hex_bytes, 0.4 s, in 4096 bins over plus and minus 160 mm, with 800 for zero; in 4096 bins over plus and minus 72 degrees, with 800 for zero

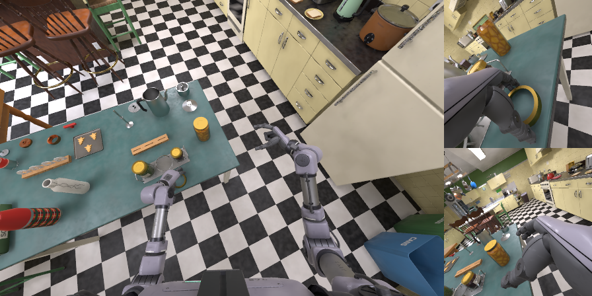R 162 614 292, -88 47 4, 5 0 100, 90, tips 15 -6 124, 25 99 125, 5 99 125, -11 40 66, -27 38 59. L -254 873 140, 0 100 0, -36 0 -93, 96, tips 15 10 123, 26 -103 125, 5 -103 125, -11 -40 66, -27 -38 60. Base. Camera 888, 0 93 37, 100 0 0

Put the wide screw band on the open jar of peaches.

8008008008008008000F480080080080080080080080080080080080080080080080080080080080080E30B80278B8107F188280280089B7FF800800800800800800800800800
